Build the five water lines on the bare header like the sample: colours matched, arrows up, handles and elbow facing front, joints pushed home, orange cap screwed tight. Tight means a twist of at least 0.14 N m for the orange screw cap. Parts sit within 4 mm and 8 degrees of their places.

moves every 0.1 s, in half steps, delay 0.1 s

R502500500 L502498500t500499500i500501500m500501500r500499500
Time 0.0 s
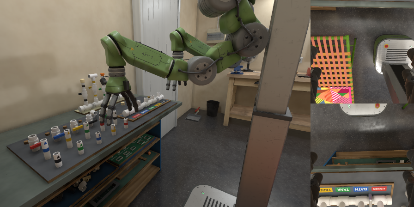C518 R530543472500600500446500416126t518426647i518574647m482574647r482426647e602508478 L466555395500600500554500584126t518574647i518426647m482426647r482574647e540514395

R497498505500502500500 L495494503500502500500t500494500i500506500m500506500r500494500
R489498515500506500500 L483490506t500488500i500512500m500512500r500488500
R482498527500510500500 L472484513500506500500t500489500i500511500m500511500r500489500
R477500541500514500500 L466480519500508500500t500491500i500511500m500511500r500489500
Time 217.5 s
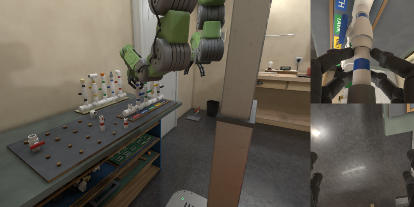C518 R574540564500600500425500566126t518426647i518574647m482574647r482426647e568504492 L470554518514587547404499530026t518521646i518479645m482489643r482511643e495516421

Lt501509500i500490501m500486502r500514502
Lt500501500i500499500m500491501r500508501
Lm500496501r500504501
L501496496i500503500m500498501
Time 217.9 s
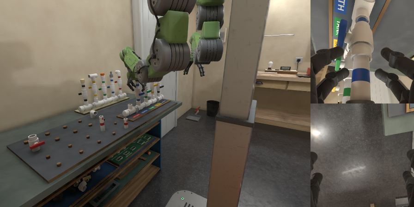C518 R574540564500600500425500566126t518426647i518574647m482574647r482426647e568504492 L470556518515587547404500530053t519534646i518465647m482471646r482529646e495517420

L497482488
L492468477m500499500
L486462454
L481468435
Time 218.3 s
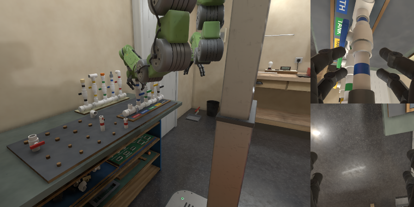C518 R574540564500600500425500566126t518426647i518574647m482574647r482426647e568504492 L469553516514587548404499530048t518532646i518468646m482469647r482531647e495516419

L479474425
L480480429500502500500
L483486440
L486492454
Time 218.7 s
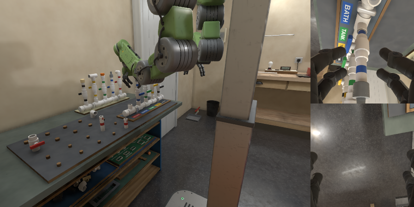C518 R574540564500600500425500566126t518426647i518574647m482574647r482426647e568504492 L465547503514586548404499530048t518532646i518468646m482468646r482531647e496517411

L491496473
hold
L501500496
hold
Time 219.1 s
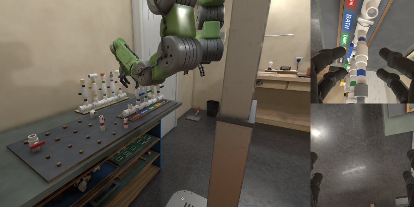C518 R574540564500600500425500566126t518426647i518574647m482574647r482426647e568504492 L463546497514587548405499530048t518532646i518468646m482468646r482531647e496517407

B501501500
B508504500
B521509500
B533514499
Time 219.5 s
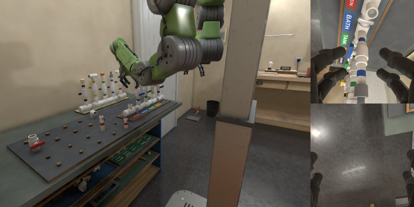C518 R573540564500600500425500566126t518426647i518574647m482574647r482426647e567504492 L463546497514587548405499530048t518532646i518468646m482468646r482531647e495517407

B539517499
B535516499
B525511500
hold
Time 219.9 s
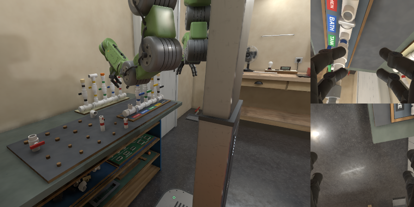C518 R557540566501600500425500567126t518426647i518574647m482574647r482426647e552504494 L446546499515587548405500530048t518532646i518468646m482468646r482531647e480517410

hold
hold
hold
hold
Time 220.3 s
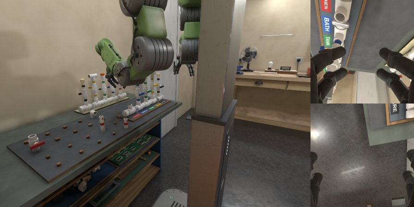C518 R556539566500600501425500567126t518426647i518574647m482574647r482426647e549504494 L445545499514587548405499530048t518532646i518468646m482468646r482531647e478517410

hold
hold
hold
hold
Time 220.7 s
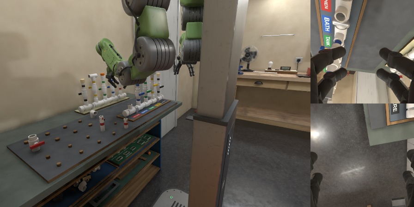C518 R555540567500600500425500567126t518426647i518574647m482574647r482426647e549504494 L444546500515587548405500530048t518532646i518468646m482468646r482531647e477517410

hold
hold
R498504499e499506502 L500506498e499506502
R496520499e499520502 L496522499e499520502
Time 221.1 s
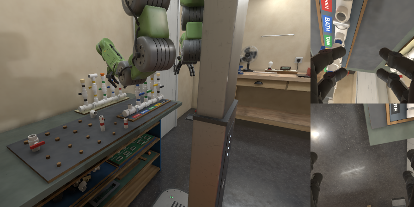C518 R556540567500600500425500567126t518426647i518574647m482574647r482426647e549504495 L445546500514587548405499530048t518532646i518468646m482468646r482531647e477517410

R497536497e500538500 L495538497e500536500
R499548496e500550500 L499548496e500546500
R501554498e500554500 L503552497e502550500
R503550497e500552500 L503550497e500550500
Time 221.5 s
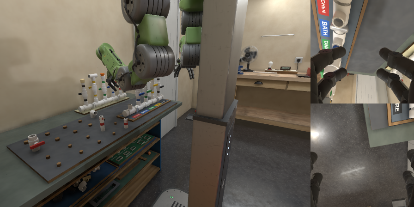C518 R555547567500600500425500567126t518426647i518574647m482574647r482426647e549511494 L444553500515587548405500530048t518532646i518468646m482468646r482531647e477524410

R503538497e500542502 L501540498e499546502
R501524498e500528502 L500524498e497534503
hold
hold
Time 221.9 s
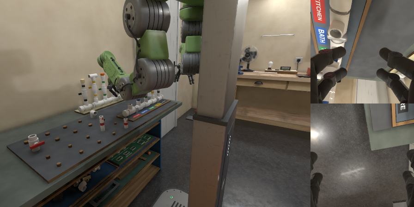C518 R555555567500600500425500567126t518426647i518574647m482574647r482426647e549520495 L444562500515587548405499530048t518532646i518468646m482468646r482531647e477533410

L501500496
hold
hold
L472508495492484502500i500501500m500501500r500499500
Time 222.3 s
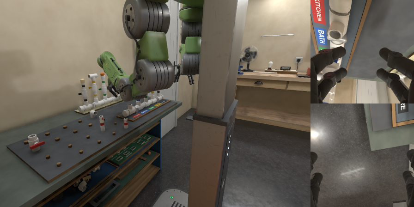C518 R555556567500600500425500567126t518426647i518574647m482574647r482426647e549520495 L444562500515587548405499530048t518532646i518468646m482468646r482531647e477533410

L442516492483466504500t500494499i500510498m500510498r500490498
L419522492474446503500t500498500i500502500m500502500r500498500
L411524492468432502500t500495499i500507499m500507499r500492498
L409524492463426499500t500501501i500497501m500497501r500503501
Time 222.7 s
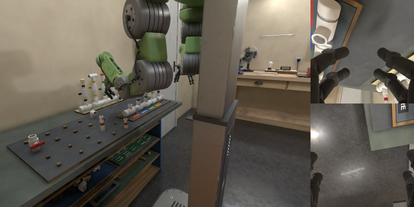C518 R555556567500600500425500567126t518426647i518574647m482574647r482426647e549520495 L434565499504592540400501509039t518529646i518473646m482473646r482526646e474531414

L414522493461426493500
L414520493464426489500r500505501
L411522492468424488500
R499498496 L409524490476426488500
